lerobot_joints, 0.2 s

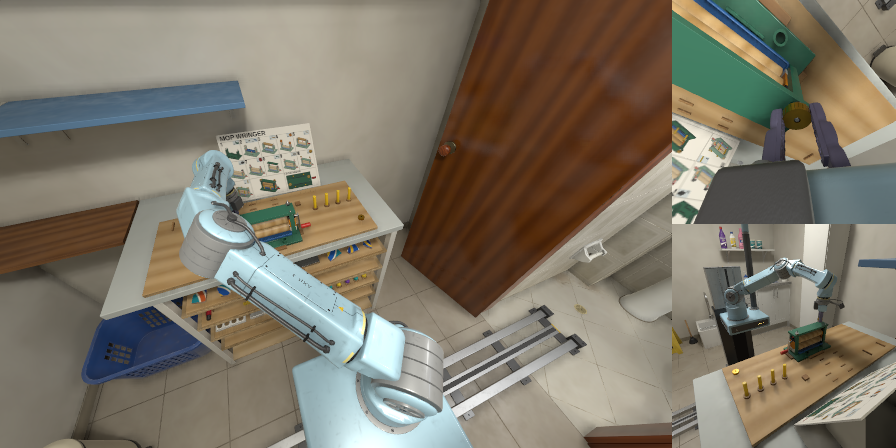R joints -50 62 -59 62 21 96 100, 645 282 1013, -1 -1 -100, -77 64 0, 26. Torso joints 555. Base. Camera 16 156 1545, 65 -25 -72, -35 -94 0
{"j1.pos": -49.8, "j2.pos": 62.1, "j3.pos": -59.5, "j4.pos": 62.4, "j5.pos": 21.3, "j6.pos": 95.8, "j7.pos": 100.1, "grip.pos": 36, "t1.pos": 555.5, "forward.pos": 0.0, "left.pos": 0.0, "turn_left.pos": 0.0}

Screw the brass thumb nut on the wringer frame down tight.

{"j1.pos": -50.7, "j2.pos": 62.6, "j3.pos": -61.7, "j4.pos": 63.2, "j5.pos": 22.7, "j6.pos": 96.2, "j7.pos": 106.4, "grip.pos": 23, "t1.pos": 555.6, "forward.pos": 0.0, "left.pos": 0.1, "turn_left.pos": 0.0}
